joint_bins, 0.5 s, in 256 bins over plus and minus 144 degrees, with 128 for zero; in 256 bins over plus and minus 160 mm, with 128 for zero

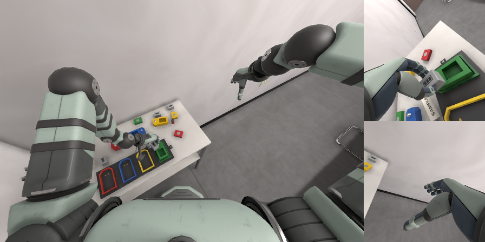R joints 151 41 46 112 58 -7 -23, 511 -224 1215, 0 0 -100, 100 0 0, 81, tips 13 -10 103, 18 89 104, 3 90 105, -11 90 102. L joints 114 6 -11 122 -42 26 -68, 402 160 902, 0 1 -100, -69 73 0, 28, tips 12 -19 104, 19 -59 105, 6 -59 105, -8 -36 47. Torso joints 834. Base. Head 0 56. Camera 126 -1 1555, 56 0 -83, 0 -100 0

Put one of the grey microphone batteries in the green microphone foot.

128 128 128 128 128 128 128 255 128 128 128 128 128 128 128 128 128 128 128 128 125 125 131 127 127 126 122 40 128 128 128 128 128 128 128 128 128 128 128 128 128 128 128 128 128 128
